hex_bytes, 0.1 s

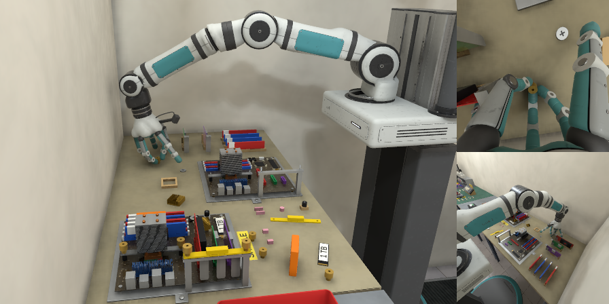R -225 511 1198, 24 97 2, -83 21 -52, 13, tips 0 -14 147, 104 -34 137, 8 12 147, -8 12 147, -99 -33 139. Base. Camera 1332, 0 38 93, 100 -1 0

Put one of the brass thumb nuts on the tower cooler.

8127E076A8037FA7E5FFF800800800800800800800800800800800800800800800800800800
